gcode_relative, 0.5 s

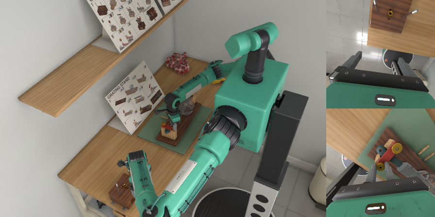R 469 -52 132, 0 -1 -100, 78 -62 0, 25. L 379 406 201, -1 0 -100, 1 -100 0, 110. Base. Camera -179 1010 1483, 40 -60 -69, -86 -51 -6

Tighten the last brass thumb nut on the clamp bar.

T1 G91 G1 X0.1 Y0.0 Z-0.2 A-0.5 B-0.3 C-56.1 S19.5
